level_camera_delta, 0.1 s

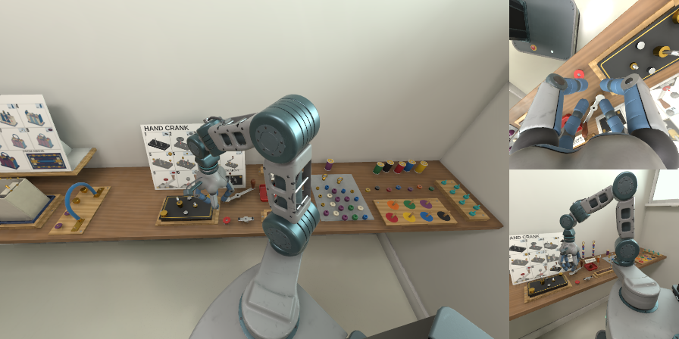R -144 613 460, -1 100 0, -18 -1 98, 37, tips 0 -28 158, 28 0 158, 0 28 157, -28 0 158. Base. Head -43 45. Camera 741, 0 71 71, 100 0 0

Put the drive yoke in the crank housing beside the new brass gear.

R552503489500465499499t500500500i500500500m500500500r501500500 B500500500
